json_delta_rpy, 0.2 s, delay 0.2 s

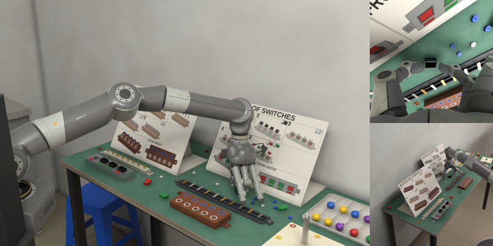R 390 -667 23, -8 -2 -100, -95 -29 8, 32, tips 0 -29 158, 30 124 157, 0 26 160, -30 125 157. Base. Camera -936 -588 760, 93 8 -35, 8 -100 -1

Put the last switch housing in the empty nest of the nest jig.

{"arm": {"grip": 0.20, "thumb": {"thumb_x": 0.0, "thumb_y": 2.9, "thumb_z": 0.0}, "middle": {"middle_x": 0.0, "middle_y": -2.3, "middle_z": 0.0}}}
